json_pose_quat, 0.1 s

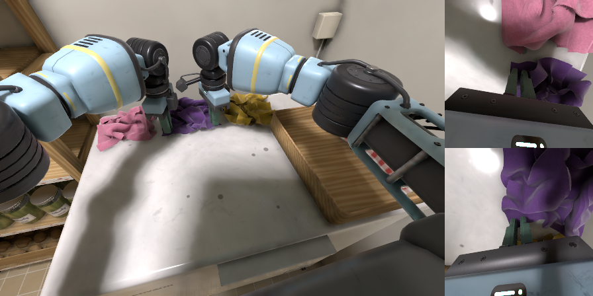R 657 -116 19, -1 1 -100, 98 21 0, 8. L 661 31 20, 0 0 -100, 94 -33 0, 8. Base. Camera 212 -21 390, 65 -18 -74, -26 -96 0
{"right": {"position": [0.657, -0.116, 0.019], "rotation": [0.006, -0.629, -0.778, -0.002], "gripper": 0.008}, "left": {"position": [0.661, 0.031, 0.020], "rotation": [0.001, -0.816, -0.578, -0.001], "gripper": 0.008}, "base": [0.000, 0.000, 0.000]}

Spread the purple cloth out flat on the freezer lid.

{"right": {"position": [0.660, -0.115, 0.029], "rotation": [0.008, -0.629, -0.777, -0.001], "gripper": 0.023}, "left": {"position": [0.661, 0.030, 0.030], "rotation": [0.003, -0.816, -0.578, 0.000], "gripper": 0.023}}
